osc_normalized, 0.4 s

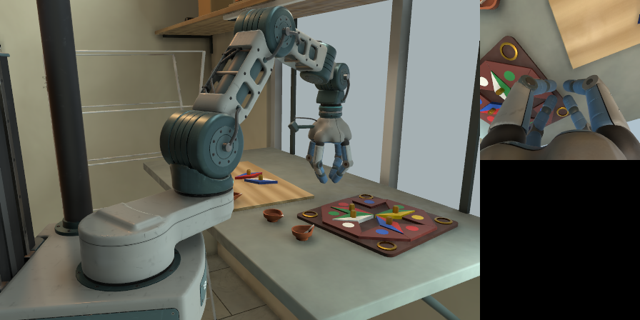R 518 417 76, 0 0 -100, 77 64 0, 25, tips 0 -22 157, 21 0 157, 0 22 158, -21 0 157. Base. Camera 175 -570 368, 10 97 -23, 99 -11 -2

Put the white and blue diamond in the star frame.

[-0.450, 0.513, -0.003, 0.003, 0.006, -0.192, 0.69, 0.000, 0.000, 0.000, 0.000, 0.000, 0.000, 0.000, 0.000, 0.000, 0.000, 0.000, 0.000, 0.000, 0.000, 0.000]
